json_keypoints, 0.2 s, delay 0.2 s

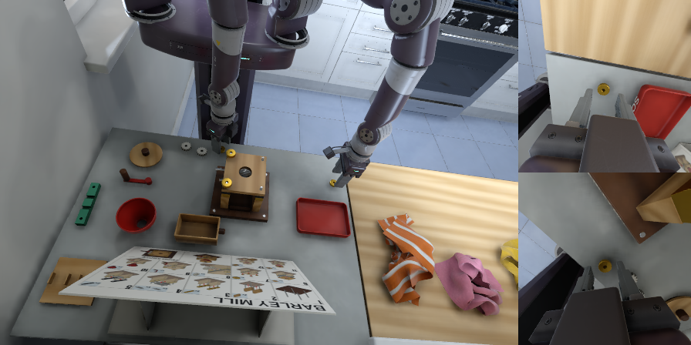R 253 38 36, 0 0 -100, 87 -50 -1, 44. L 334 426 52, 0 0 -100, 100 1 0, 44. Base. Camera 804 91 716, -56 9 -83, -5 99 15
{"right": {"points": [253.4, 38.3, 156.0, 225.1, 54.3, 36.2, 280.5, 22.7, 35.8]}, "left": {"points": [333.4, 426.0, 171.9, 365.5, 425.8, 52.0, 301.5, 425.4, 51.9]}, "base": [0.0, 0.0, 0.000]}

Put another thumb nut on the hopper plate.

{"right": {"points": [252.3, 37.4, 133.0, 224.2, 53.5, 13.1, 279.6, 21.9, 12.9]}, "base": [0.1, 0.2, 0.000]}
